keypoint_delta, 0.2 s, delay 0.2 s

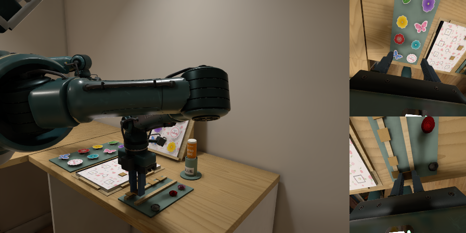R -103 382 682, 1 100 1, 79 0 -61, 21. L -363 237 1020, 0 100 0, 77 0 -63, 72. Base. Camera 419, 0 23 97, 100 -2 0

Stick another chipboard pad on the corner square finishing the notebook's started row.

R429494565504500496496500501 L500500500 B500500500
